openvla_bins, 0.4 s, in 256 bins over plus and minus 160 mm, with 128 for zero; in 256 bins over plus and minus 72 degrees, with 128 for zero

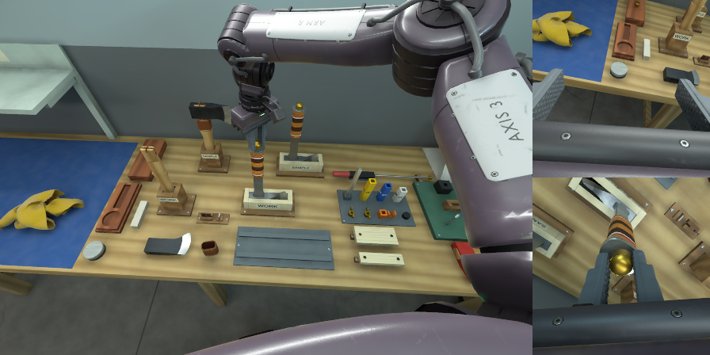R -25 -92 649, 0 62 79, -76 51 -40, 22. L -573 272 364, 4 -46 89, 99 -7 -8, 110. Base. Head -13 52. Camera 760, 0 -62 -79

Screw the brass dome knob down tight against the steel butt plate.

128 128 128 128 150 156 85 128 128 128 128 128 128 255 128 128 128 128 128
